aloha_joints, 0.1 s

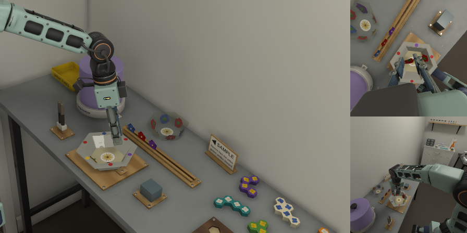R joints -25 11 -56 109 2 55 21, 424 -223 894, 8 -20 -98, -78 -62 6, 32. Torso joints 161. Base. Camera -395 -852 1724, 71 39 -59, 54 -83 11
[-0.441, 0.198, -0.969, 1.899, 0.035, 0.961, 0.368, 0.23, 0.161, 0.000, 0.000, 0.000]

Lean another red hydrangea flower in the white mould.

[-0.672, 0.038, -1.030, 2.040, -0.216, 0.922, 0.878, 0.23, 0.161, 0.000, 0.000, 0.000]
